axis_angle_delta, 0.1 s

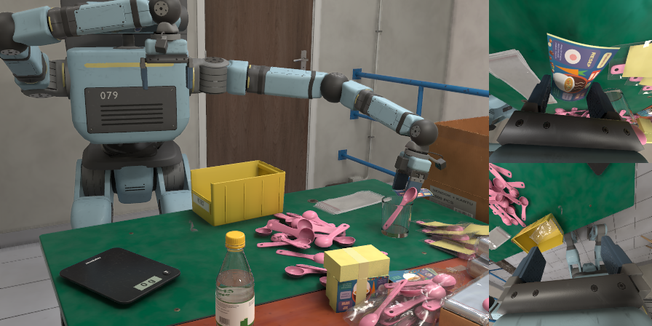R 585 77 396, 0 0 -100, 0 -100 0, 94. L 562 756 71, -1 -24 -97, 100 -4 0, 62. Camera 1870 -35 552, -94 22 -27, 23 97 1

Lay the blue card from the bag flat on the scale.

left position: 0.4 -1.1 0.8; rotation: 0.00 0.00 1.00 0.5; gripper: 6.1
